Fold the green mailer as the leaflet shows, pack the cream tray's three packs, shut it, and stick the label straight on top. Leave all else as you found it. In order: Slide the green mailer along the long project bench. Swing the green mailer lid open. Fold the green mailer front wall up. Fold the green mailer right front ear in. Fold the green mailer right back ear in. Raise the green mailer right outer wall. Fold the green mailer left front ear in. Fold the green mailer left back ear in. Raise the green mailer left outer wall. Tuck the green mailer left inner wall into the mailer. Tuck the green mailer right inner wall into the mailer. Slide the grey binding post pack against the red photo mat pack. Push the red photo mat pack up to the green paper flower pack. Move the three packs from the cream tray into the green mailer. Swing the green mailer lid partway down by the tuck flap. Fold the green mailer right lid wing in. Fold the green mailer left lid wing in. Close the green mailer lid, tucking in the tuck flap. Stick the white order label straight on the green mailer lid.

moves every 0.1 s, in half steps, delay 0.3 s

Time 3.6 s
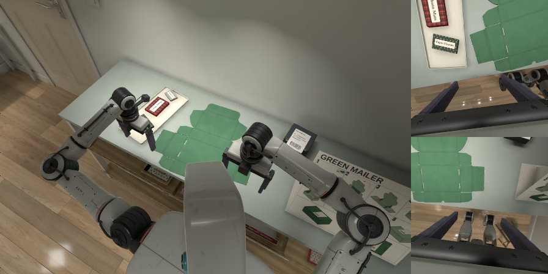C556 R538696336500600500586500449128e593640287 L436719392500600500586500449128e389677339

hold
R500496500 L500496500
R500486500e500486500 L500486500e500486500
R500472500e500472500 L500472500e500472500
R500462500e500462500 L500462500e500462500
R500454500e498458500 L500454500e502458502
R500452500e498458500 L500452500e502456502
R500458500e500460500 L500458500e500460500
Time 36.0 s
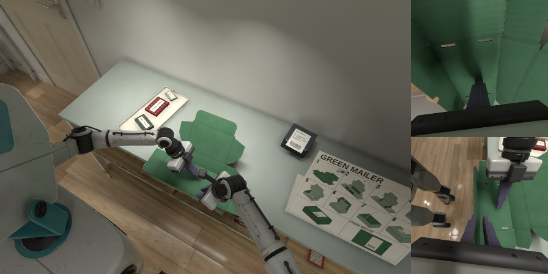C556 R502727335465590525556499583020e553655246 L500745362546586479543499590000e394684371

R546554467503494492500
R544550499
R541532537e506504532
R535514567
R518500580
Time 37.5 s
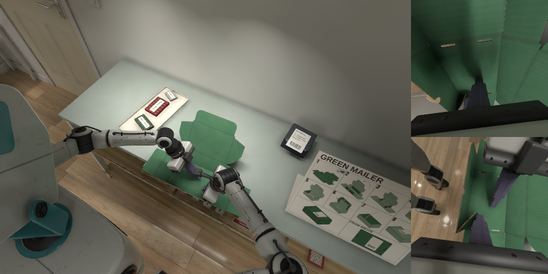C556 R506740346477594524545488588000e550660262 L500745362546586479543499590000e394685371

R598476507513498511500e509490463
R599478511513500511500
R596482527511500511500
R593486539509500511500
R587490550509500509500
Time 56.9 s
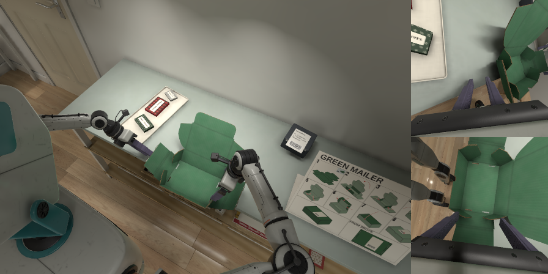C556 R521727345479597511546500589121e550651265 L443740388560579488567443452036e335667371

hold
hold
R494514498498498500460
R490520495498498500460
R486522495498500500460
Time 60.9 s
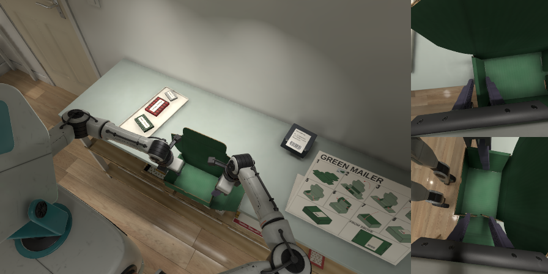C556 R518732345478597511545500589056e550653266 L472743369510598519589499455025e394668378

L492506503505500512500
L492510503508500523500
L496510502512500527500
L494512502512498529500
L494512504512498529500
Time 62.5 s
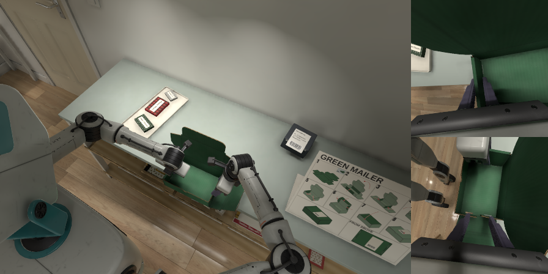C556 R518732345478597511545500589055e550653266 L469743370486594531586527457026e409666373

L502490500496500494500
L504474498491500481500
L506452500490500477500
L508430505491500483500
L501430510495500492500
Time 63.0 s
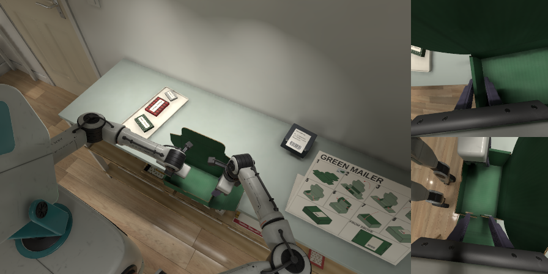C556 R519733345478597511545500589055e550653266 L470743370488595530587525457031e406665374

L487448517
L483478517500500502500
L491510509e498494502
L500530502
L500534500
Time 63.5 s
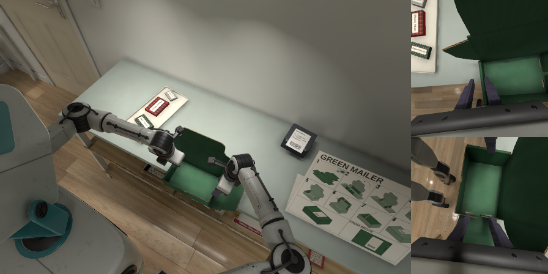C556 R518733345478597511545500589055e550653266 L468727373498597525589513456031e398659379

L498528500
hold
L496522502
L496516502
L496512502
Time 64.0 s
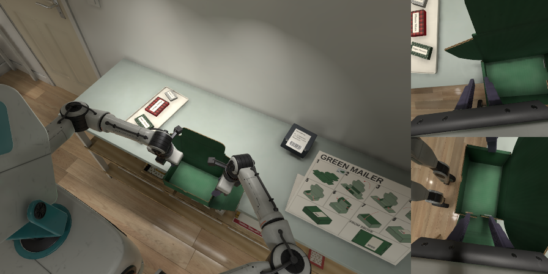C556 R519733345478597511545500589055e550653266 L468730373499597525589513455029e398660379

hold
hold
R511482493500506502481
R521458487498514506500
R529460488497524510500 L498512500
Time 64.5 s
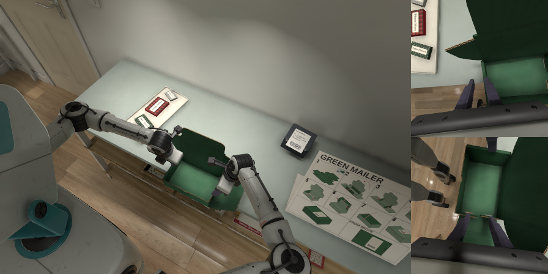C556 R519733345478597511545500589055e550653266 L468730373499597525589513455030e398660379

R533478484497530512500
R533486484499532514500
R533488484499534516500
R533490484497534514500e505494464
R533490486495532514500e504490472
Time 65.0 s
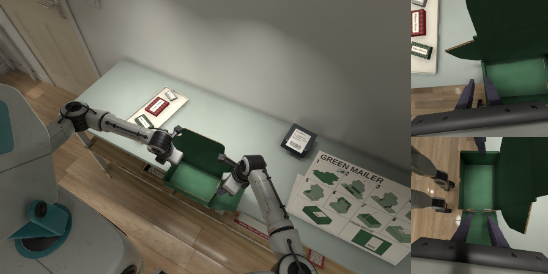C556 R525725341473595515562505579036e552651256 L468730373498597525589513455030e398660379

R533492486493532514500
R533496484493532514500
R531498486493532514500
R531498486493532514500
R531498484493532514500
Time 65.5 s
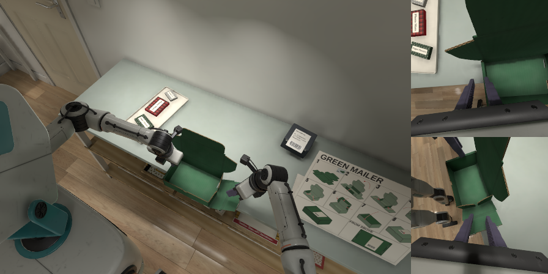C556 R534722337466592521582518555036e553650248 L468730373498597525589513455030e398660379

R531498484493532514500
R533498486493532514500
R531500486493532514500
R529510488493532516500
R527524492493532516500
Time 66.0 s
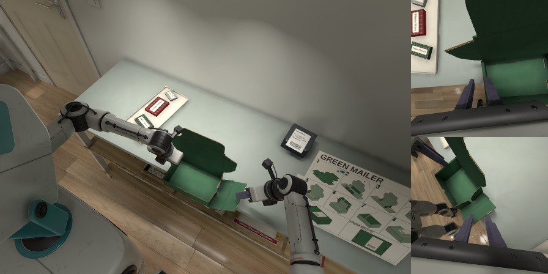C556 R543721332462589526591532525036e553651242 L468730373498597525589513455030e398660379

R524538496495532518500
R520548495497532518500
R520552497497530518500
R514552501497528518500e498516504
R491544511497524514500
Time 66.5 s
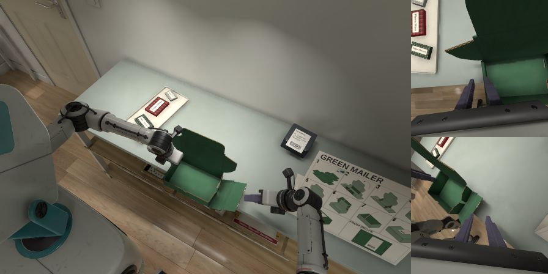C556 R550727330457584534588547494036e553654238 L468730373498597525589513455030e398660379

R466532522497516508500
R446510528498508504500
R438486532
R442466530498500496500
R450454527496500494500
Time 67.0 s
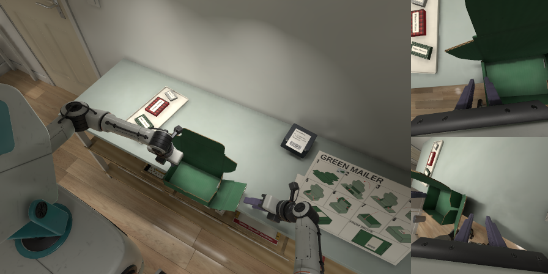C556 R547738332455579541578558475036e552658240 L468730373498597525589513455030e398660379

R450456527495502490500
R444466528493504485500e503472516
R440480530491504483500e503470536
R440494530491504483500e501482546
R442512528495502490500e499496544
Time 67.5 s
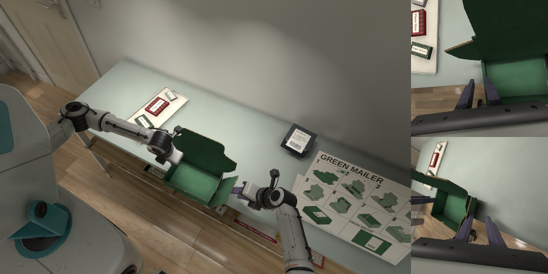C556 R532728340461583539581551472036e553652242 L468730373498597525589513455030e398660379

R444530526e497506542
R459540519498500500500e496514534
R477544510496502498500
R490548501491504487500 L500512500
R498544498486506475500
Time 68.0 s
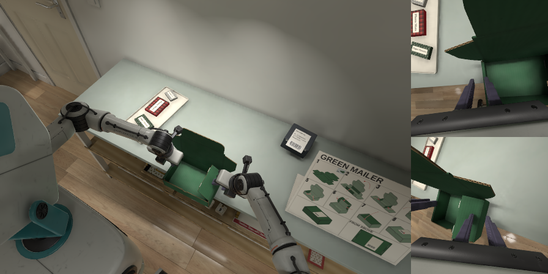C556 R517730347471589536585541467035e553651254 L468730373498597525589513456029e398660379

R500538496484506469500
R502534498482508467500
R502528498482508469500
R504520498484508471500
R504512498489504481500
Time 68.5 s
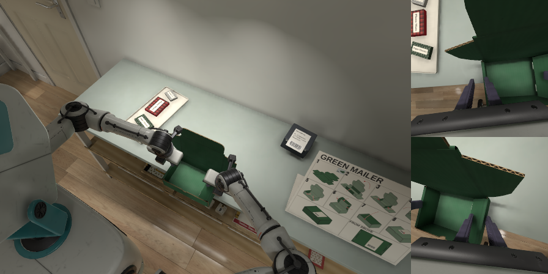C556 R514740348491596528590520460037e550650267 L468730373498597525589513456030e398660379

hold
hold
hold
hold
R504502498500500498463
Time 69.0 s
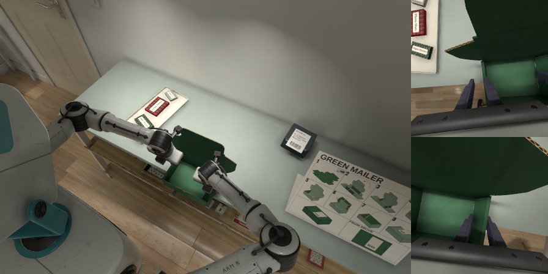C556 R515743348509598519590500456037e546650276 L468730373498597525589513455030e398660379

R506502496 L498508500
R508502497 L490482501496500496500
R508500499 L480456501495500490500
R506502496498500500500 L468452502491502481500
R506502494 L456464501486504475500
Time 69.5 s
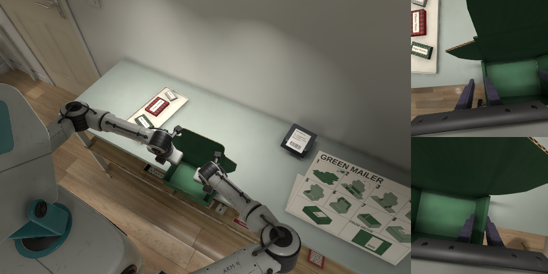C556 R516743347509598519589501455025e547650275 L467729373499597523589511455031e396660380

L450472502484504471500
R504504502 L454474503486504473500
R504504526 L472486502491502485500
R504504554 L492496499496500496500
R503502566500502498500e472498556
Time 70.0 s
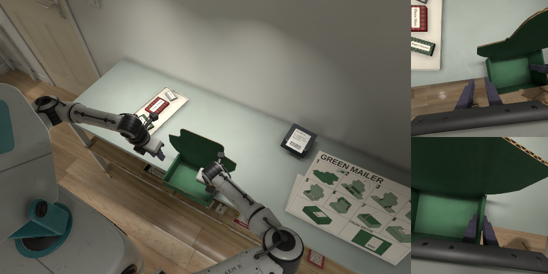C556 R517743347508598519589501455010e547650274 L456718374523597512587485453031e367659383

R503502566
R503502568500502500500
R503502568
R503502566502502500500
R503502566
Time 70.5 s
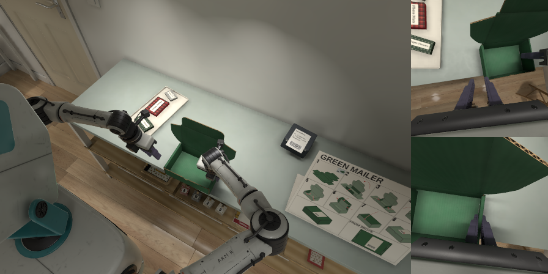C556 R518743364509598518589500454009e540651287 L454717374525596511587483453031e365659383

R501502566502502500500
R501502566
R503502568
R503502564500502498500
R503506536497502490500
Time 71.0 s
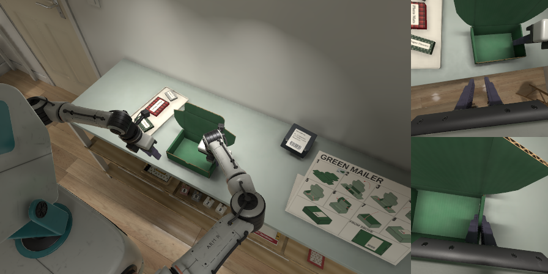C556 R519743382510598518588500452009e529655300 L454717374525596511587483453031e365659383

R505508510491500479500
R510510497486500475500
R510510495486500471500 L500502502
R510512495484500471500
R508512495484500471500
